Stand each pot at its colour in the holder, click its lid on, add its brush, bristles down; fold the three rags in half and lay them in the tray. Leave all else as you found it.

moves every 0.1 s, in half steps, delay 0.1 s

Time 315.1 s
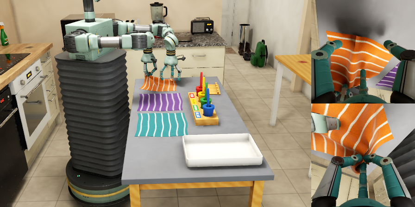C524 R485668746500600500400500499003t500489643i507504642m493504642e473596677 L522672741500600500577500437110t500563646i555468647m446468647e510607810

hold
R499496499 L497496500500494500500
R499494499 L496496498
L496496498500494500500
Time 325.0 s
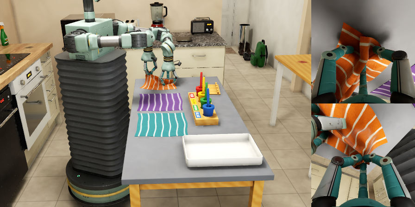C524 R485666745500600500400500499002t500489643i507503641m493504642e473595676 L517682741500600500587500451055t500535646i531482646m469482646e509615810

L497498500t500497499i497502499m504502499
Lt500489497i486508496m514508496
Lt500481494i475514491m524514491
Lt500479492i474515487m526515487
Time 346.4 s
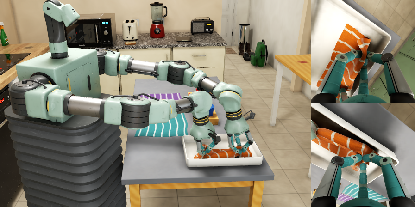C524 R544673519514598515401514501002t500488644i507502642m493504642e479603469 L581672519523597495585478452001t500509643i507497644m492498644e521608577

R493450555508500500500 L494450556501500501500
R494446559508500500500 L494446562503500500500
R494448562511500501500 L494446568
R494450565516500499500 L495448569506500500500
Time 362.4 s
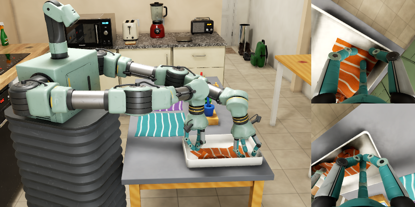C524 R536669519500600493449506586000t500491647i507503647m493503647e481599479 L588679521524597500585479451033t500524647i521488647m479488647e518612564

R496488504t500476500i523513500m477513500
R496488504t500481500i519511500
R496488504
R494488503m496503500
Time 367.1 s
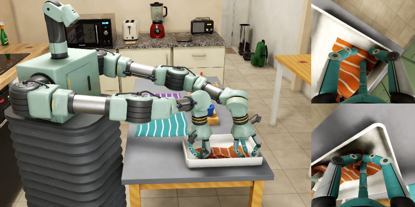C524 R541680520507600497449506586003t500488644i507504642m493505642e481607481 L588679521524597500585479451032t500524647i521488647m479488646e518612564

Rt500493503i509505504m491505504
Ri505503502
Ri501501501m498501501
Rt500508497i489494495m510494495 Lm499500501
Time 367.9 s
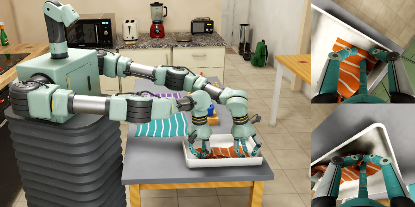C524 R541680520507600497449506586001t500490643i507503642m493504642e481607481 L588679521524597500585479451032t500524647i521488647m479488647e518612564

R496494498t500521487i475486479m525485479
Rt500522485i473485477m527484477 Lm499499500
R496494498t500523485m526484476
Ri474484477m527484476
hold
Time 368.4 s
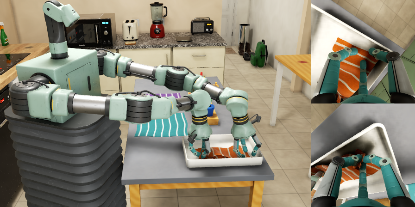C524 R541680520507600497449506586000t500490643i502504641m493503642e481607481 L588679521524597500585479451032t500524647i521488647m479488647e518612564

hold
Rt500524484
Rm529485475
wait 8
R492486500500500497500
R486476502502500496500
R480462502504500496500
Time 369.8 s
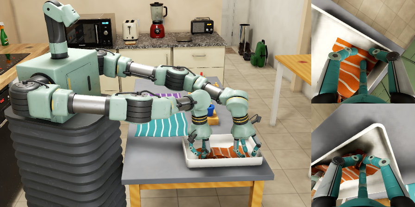C524 R541679520507600497449506586000t500490643i502504641m492503643e481606479 L588679521524597500585479451032t500524647i521488647m479488646e518612564

R476456503506500495500
R480450505507500493500
R484448509509500489500
R492448512511500488500
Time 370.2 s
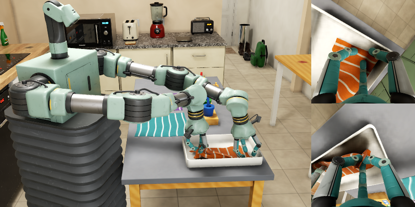C524 R538672521511599500450505586000t500490643i502504641m492503643e480601473 L588679521524597500585479451032t500524647i521488647m479488646e518612564

R498450515509500486500
R505448517509500486500
R508450517511500488500
R512452516512502486500
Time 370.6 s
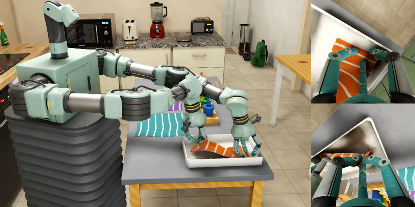C524 R539663524519598505450505586000t500490643i502504641m492503643e480598469 L588679521524597500585479451032t500524647i521488647m479488647e518612564

R515454513513502488500 Lm500500501
R516458512512502489500
R514464509509500492500
R507476507506500495500
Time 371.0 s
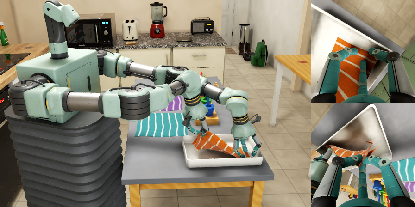C524 R542656527525596512451502587000t500490643i502504641m492502643e479596468 L588679521524597500585479451032t500524647i521488647m480488647e518612564

Lm499500500
hold
hold
hold
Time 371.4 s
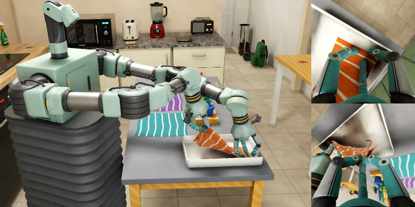C524 R543654528527595514451501587000t500490643i502504641m492502643e479596467 L588679521524597500585479451032t500524647i521488647m480488647e518612564

hold
hold
hold
Lm498500501
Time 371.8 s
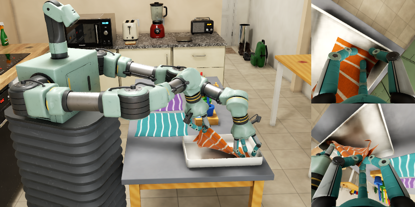C524 R543654528527595514451501587000t500490643i502504641m492502643e479596467 L588679521524597500585479451032t500524647i521488647m480488647e518612564

Lm498500501
Lm498500500
hold
hold
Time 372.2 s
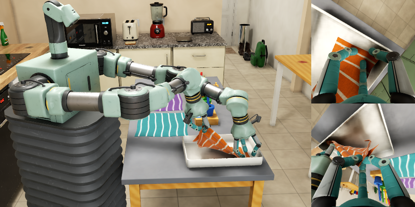C524 R543654528527595514451501587000t500490643i502504641m492502643e479596467 L588679521524597500585479451032t500524647i521488647m479488647e518612564

hold
hold
hold
hold
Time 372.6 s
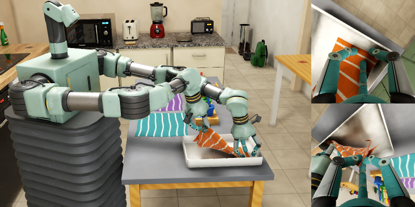C524 R543654528527595514451501587000t500490643i502504641m492502643e479596467 L588679521524597500585479451032t500524647i521488647m479488646e518612564

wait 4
Lm499501501
hold
L494494500t500505500i505497500m494498501
L494488500t500507500i506497500m492496501
L493480501m491496501
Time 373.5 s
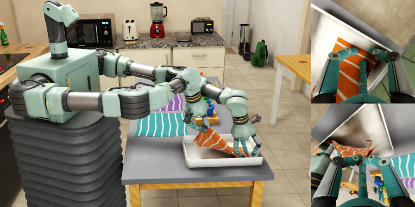C524 R543654528527595514451501587000t500490643i502504641m492502643e479596467 L588679521524597500585479451037t500527647i523487647m477487647e518611564

R497496500 L492470500m493496500
R496492501501500499500 L490464501499500501500m499499500
R494486508 L486462496497500503500m502500499
R492482512504500499500 L482464495496500504500
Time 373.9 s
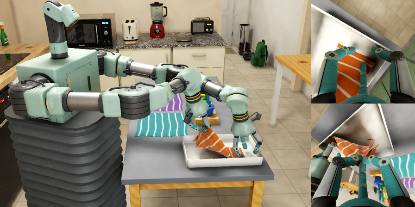C524 R543654528527595514451501587000t500490643i502504641m492502643e479595467 L588675521524597500585479451048t500531647i526485647m470484647e519609566

R492478515504500499500 L479464492494500505500
R491478517507500499500 L481466493494500505500m501501500
R489474518507500499500 L481468493494500505500
R489474518507500499500 L482472492497500506500
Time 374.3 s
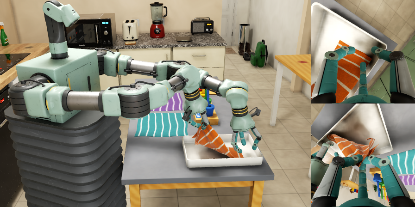C524 R542651531528595517451499587000t500490643i502504641m492502643e479594467 L586669520521598497585480452046t500531647i526485647m472484647e520606569

R491476517506500500500 L483474494497500506500
R492480515 L486478494
R492486510503500500500 L489484497
L492492500500500503500
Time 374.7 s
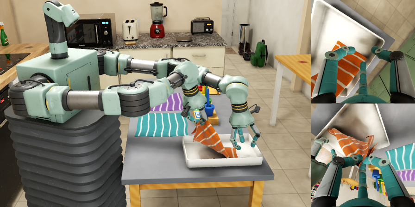C524 R541647534528594520451496587000t500490643i502504641m492502643e479593468 L584666519518598495586482452046t500531647i526485647m473485647e520604570

hold
L494496500
hold
hold
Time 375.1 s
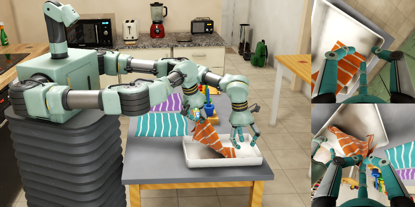C524 R541647534528594520451496587000t500490643i502504641m492502643e479593468 L583665519517598495586483452046t500531647i526485647m473485647e520604569

hold
R497496500
hold
hold
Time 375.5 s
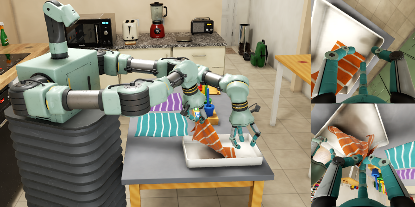C524 R541647534528594520451496587000t500490643i502504641m492502643e479593468 L583665519517598495586483452046t500531647i526485647m473485647e520604569

hold
hold
hold
hold
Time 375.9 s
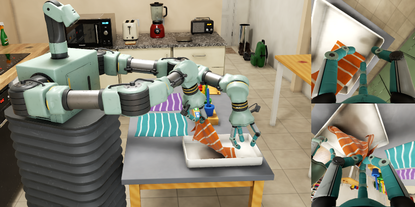C524 R541647534528594520451496587000t500490643i502504641m492502643e479593468 L583665519517598495586483452046t500531647i526485647m473485647e520604569

hold
hold
hold
R490500504503500500500 L490496501t500496499i496502499m503502499
R482502510507500502500 L483496502499500501500t500488496i487508495m513507495
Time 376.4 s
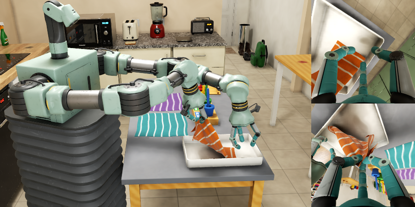C524 R541647534528594520451496587000t500490643i502504641m492502643e479593468 L583665519517598495586483452044t500530647i526485647m473485647e520604569

R475504520510500502500 L476494503497500503500t500495499i495503499m505502499
R469504525511500503500 L470494503497500506500t500490497i487507495m513507495
R465504529511498503500 L469492504497502506500t500505502i506496503m495497503
R462504529514498504500 L466492504497502506500
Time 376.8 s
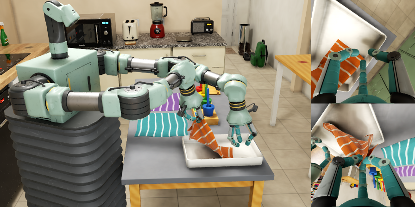C524 R537648539526593526451490586000t500490643i502504641m492502643e479596467 L580665519515599493586484452023t500521645i515491644m484490644e521604574

R462504526514498504500 L467492505495500507500i509495503
R461504525514500504500 L466494504497500508500
R458504522511500503500 L464496505498500507500
R457502521508498503500 L462496505501502507500
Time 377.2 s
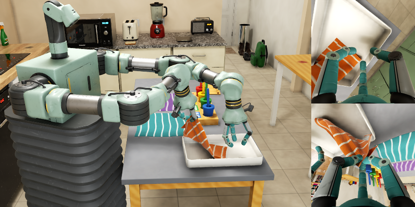C524 R530649544524591533451482585000t500490643i502504641m492502643e479600465 L574664520511599491587486452039t500528647i524486647m476486647e521603579

R455502519506498503500 L460496507501500507500
R454502518503498503500 L460496507501500507500
R454502515503500503500 L460496507501500507500
R454502515503498503500 L461496508501500507500
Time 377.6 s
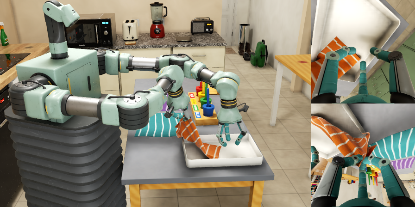C524 R523650547522591536450479584000t500490643i502504641m492502643e478602463 L568664521507599492587490452040t500528647i524486647m476486647e522603583

R460502512503498503500 L466496507
R466500510503498503500 L471496504501500504500
R477500505
R486498502 L489498499
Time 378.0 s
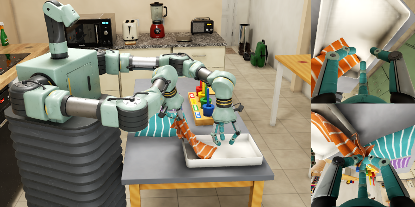C524 R517651549520591537450477583000t500490644i502504641m492502643e478603463 L564664522504600493587493452040t500528647i524486647m476486647e522603586

hold
hold
hold
hold
